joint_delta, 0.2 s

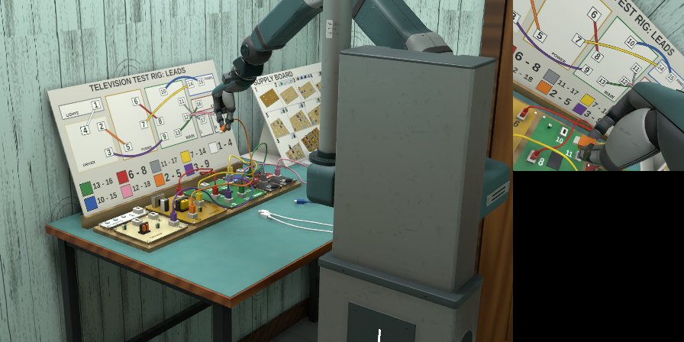R joints -76 45 81 17 0, 214 672 226, 0 0 -100, 24 97 0, 3, tips 16 34 125, 16 58 126, 7 45 62. Torso joints 695. Base. Camera -1185 -523 698, 75 58 -31, 62 -79 0

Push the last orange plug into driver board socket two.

R499499501499500497t501510497i502489496m500500500 B459500497
